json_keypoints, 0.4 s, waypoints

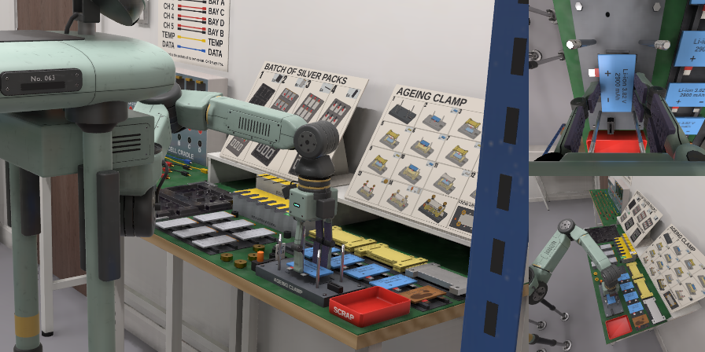R 601 -88 853, 0 0 -100, 100 -3 0, 47. Base. Camera -547 -1298 1424, 63 74 -23, 77 -64 4
{"arm": {"points": [600.6, -87.5, 972.8, 567.3, -86.6, 852.7, 634.3, -88.8, 852.8]}, "base": [0.0, 0.0, 0.000]}

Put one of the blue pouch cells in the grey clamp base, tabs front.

{"arm": {"points": [600.8, -86.6, 968.2, 572.1, -85.9, 848.1, 630.6, -87.9, 848.4]}, "base": [-0.2, 0.2, 0.000]}
